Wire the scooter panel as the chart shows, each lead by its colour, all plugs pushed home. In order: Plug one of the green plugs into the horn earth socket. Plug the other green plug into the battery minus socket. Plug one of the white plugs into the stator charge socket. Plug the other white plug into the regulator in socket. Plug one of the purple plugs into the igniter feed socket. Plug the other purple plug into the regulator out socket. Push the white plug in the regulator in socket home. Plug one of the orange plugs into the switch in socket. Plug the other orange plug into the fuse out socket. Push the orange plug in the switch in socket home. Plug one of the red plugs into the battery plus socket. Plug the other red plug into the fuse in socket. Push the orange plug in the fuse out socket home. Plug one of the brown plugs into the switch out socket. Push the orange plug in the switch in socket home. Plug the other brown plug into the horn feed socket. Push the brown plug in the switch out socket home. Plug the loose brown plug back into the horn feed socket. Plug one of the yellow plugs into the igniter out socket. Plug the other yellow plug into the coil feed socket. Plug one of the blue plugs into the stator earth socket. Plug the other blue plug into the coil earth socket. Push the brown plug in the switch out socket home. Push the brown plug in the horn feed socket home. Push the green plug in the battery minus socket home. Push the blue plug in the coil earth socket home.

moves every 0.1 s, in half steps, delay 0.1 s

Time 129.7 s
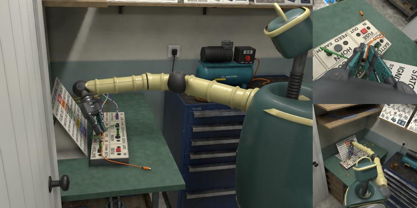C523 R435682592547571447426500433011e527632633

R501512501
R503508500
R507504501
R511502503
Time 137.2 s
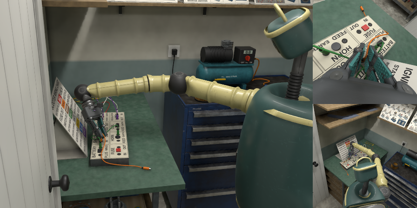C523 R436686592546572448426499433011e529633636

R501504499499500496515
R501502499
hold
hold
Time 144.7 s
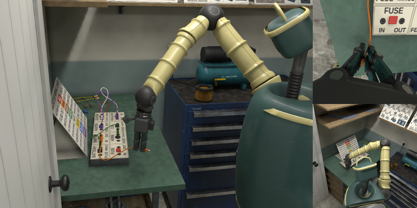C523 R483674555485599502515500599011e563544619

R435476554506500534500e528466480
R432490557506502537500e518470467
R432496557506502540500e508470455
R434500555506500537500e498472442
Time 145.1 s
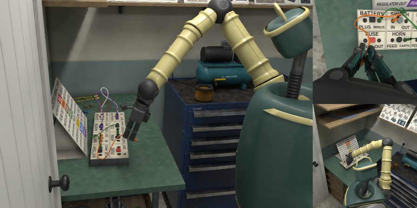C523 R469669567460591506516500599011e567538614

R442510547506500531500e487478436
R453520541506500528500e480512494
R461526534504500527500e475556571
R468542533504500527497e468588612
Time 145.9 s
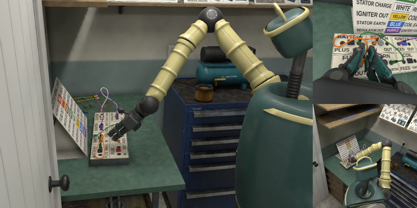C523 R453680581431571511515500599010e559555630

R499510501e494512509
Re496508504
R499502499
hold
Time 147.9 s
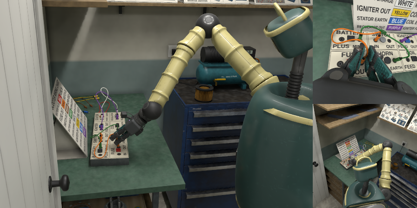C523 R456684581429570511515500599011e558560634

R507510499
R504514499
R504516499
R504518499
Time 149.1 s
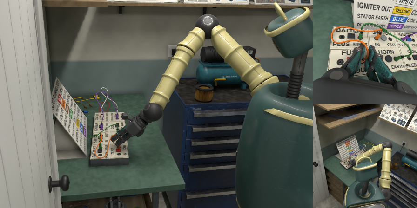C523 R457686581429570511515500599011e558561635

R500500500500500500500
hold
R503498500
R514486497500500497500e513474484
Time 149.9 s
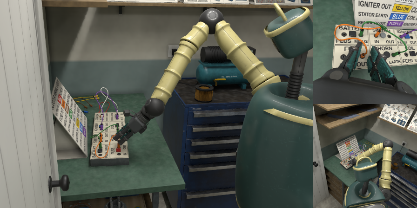C523 R463680580437577510515500599026e565546624

R537456491496500473500e541426428
R533456493496502476500e541464484
R533446498494518477500e541478507
R535432501496538479500e541474498
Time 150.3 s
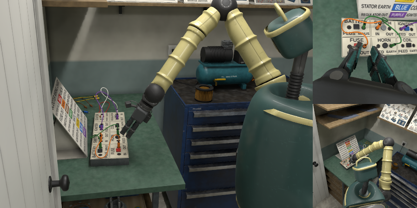C523 R471670579452587508517500599026e574536617

R527420498494552480500e534472486
R514416500493560482500e523478483
R506418506490564482500e516482484
R503420508489564483500e511486483
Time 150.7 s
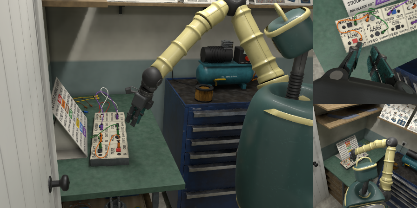C523 R476653579469593519554501584026e580530614

R503418508487564484500e513486484
R506416506486564486500e514486486
R513418507484564487500e521486490
R524422510483564489500e533484493
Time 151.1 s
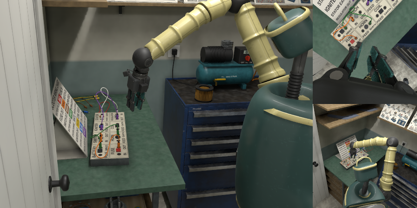C523 R477636581488598519586501551026e584527611

R547434513482564493500e550478501
R565448514482562496500e565476508
R574470514483558497500e571480514
R571490514484552499500
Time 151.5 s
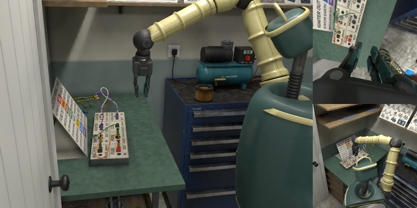C523 R488623583498600508600501506026e598522613

R554500511489538497500
R537500506493522499500
R518500501496510499500
R506500500499504499500
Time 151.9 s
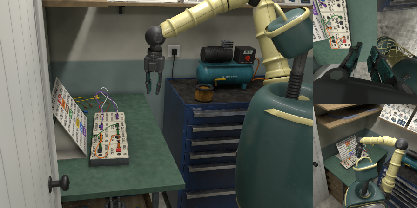C523 R498623585499600500598501482026e606520614

hold
hold
R487506501503492500500
R473516504508482500500
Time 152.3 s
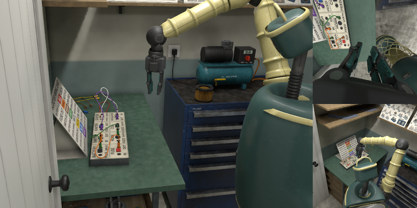C523 R498623586500600500598500482026e605520614

R452532509516466499500e441514495
R435544509521450499500e424522492
R424552509524442501500e421524486
R424554509525440506500e428522482
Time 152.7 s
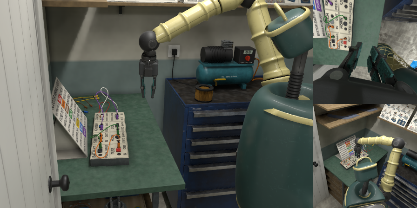C523 R487630588499599512599499511026e590525612

R425554507525438511500e438520483
R425554507524436513500e446520486
R425554507521436515500e455520492
R425554507521436518500e460520497
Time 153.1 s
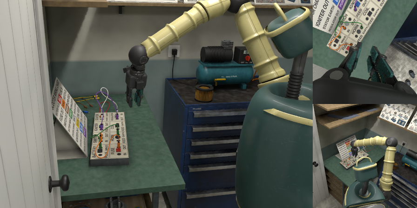C523 R471642589484595526584499554026e578530610

R429554506518438521500e466520503
R432554506517438523500e470522507
R434554507514438525500e473524510
R436556507511440525500e473524513
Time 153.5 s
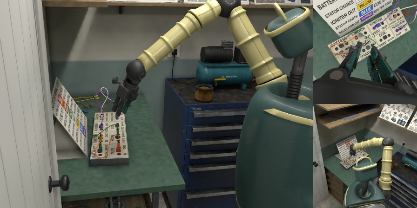C523 R455654591459587525551499586026e570535611

R446552506507444524500e475524514
R458550506504450521500e476522510
R465548504503454520500e480542551
R473550502500456520500
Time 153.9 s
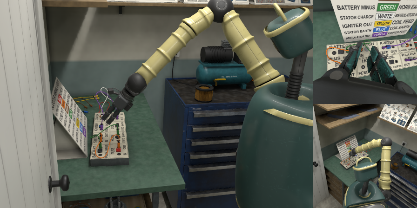C523 R444665593439578510515499599026e564542616

R477552506499460518500
R487540507499472513500
R493522501499488507500
R497508494499494504500
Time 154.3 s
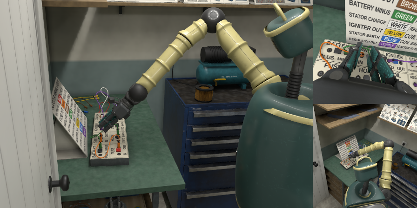C523 R440675594431572494491500600026e563557636

R499506499
R499506504
hold
R500500497
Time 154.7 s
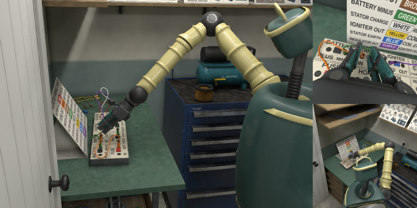C523 R439677594430571492489500599026e563559638

R500498497501500501500
R500500500
hold
hold
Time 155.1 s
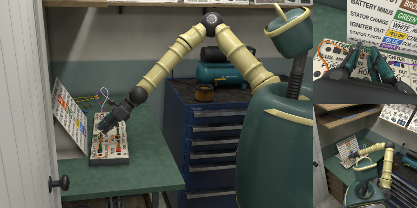C523 R439677593430571493489500599026e563560639

hold
hold
R497508500
R492516500e487514501
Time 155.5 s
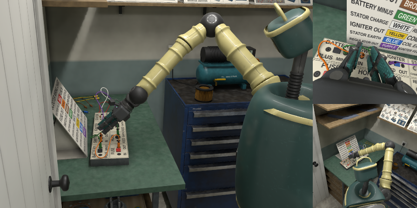C523 R439677593430571493489500599026e563560639

R484526499e480522503
R480532497e477530506
R482534499e477532506
R483526500
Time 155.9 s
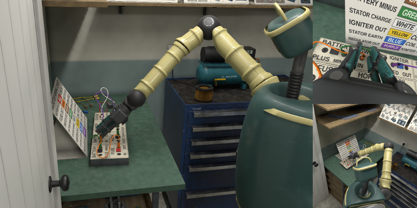C523 R436682593430571492489500599026e558566640

R489518500500500500500
R493512499
hold
R497506500
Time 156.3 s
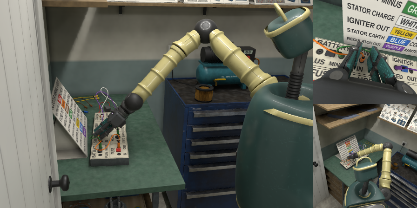C523 R434685593430571492489500599026e557568640

R497506500500500500490
R497504500500500500490
R499504501500500500490
R499502501501500499484
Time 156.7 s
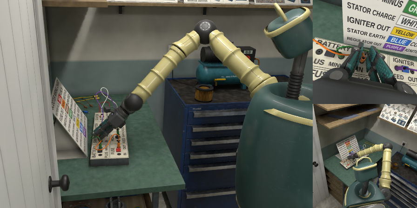C523 R434686593429570492489500599016e557569641

hold
hold
hold
hold
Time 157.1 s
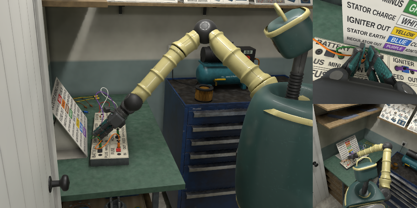C523 R434686593430571492488500599011e556568640

R504502501
R507504501
R507510501
R507514501
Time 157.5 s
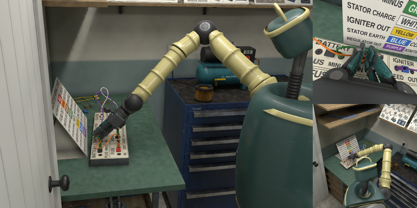C523 R434686593429570492489500599011e557570642

R507514501
hold
hold
hold
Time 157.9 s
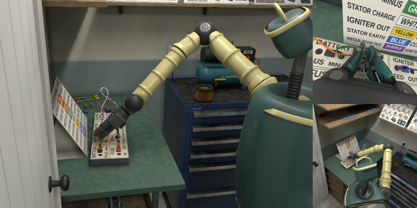C523 R434686593429570492489500599011e557571643

hold
R503508500
R500504500501500496515
R500502500
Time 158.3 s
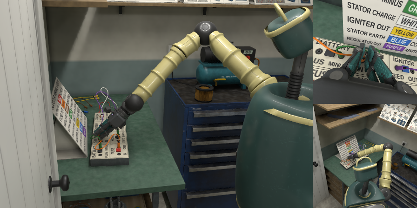C523 R434686593429570492489500599016e557570642

hold
R500500497
R500498497
R508488500500500500500
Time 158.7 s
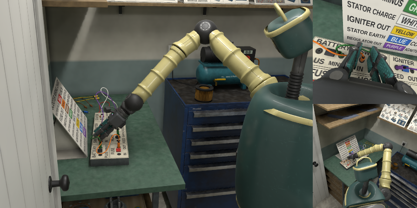C523 R434686593430571492489500599026e557568640

R518474501
R524454501
R521436501e534438474
R503422500500500506500e534446480
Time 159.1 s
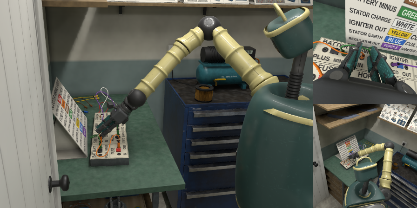C523 R438677593429570492489500599026e563560639

R483414497499500513500e533466496
R463412497497500517500
R448412496499500518500
R441416492499500516500
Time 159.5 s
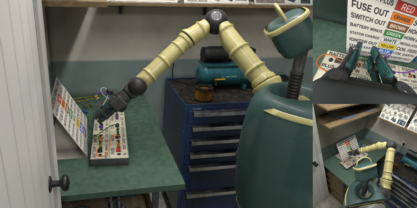C523 R432658593422562491489500599026e568556639

R441424492499500513500e491490483
R443430492500500511500e489484472
R456438493499504507500e490470453
R501454490500520494500e504428408
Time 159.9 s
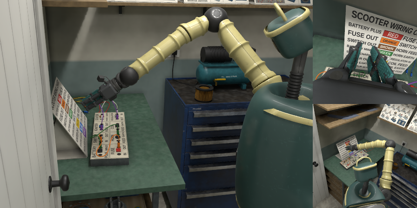C523 R420643591418556491490500599026e566551631

R547468487501536482500e518392357
R569480487500546477500e524402360
R569492493497550475500e521442411
R571506500494552472500e517468449
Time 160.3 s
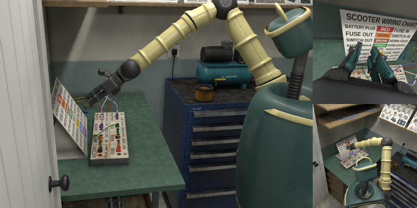C523 R432638589427567514520501598026e570533607

R576508500491554469500e513478465
R585504491489556469500e510482473
R585502488487558470500e508488483
R585506494483558472500e510492493
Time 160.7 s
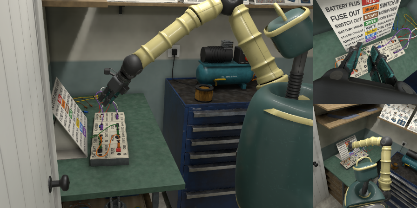C523 R448638588452582532557501582026e573529601

R585506500480558475500e513494501
R586504498477558477500e516494510
R589504495476558479500e521496518
R589504495473558482500e527496527
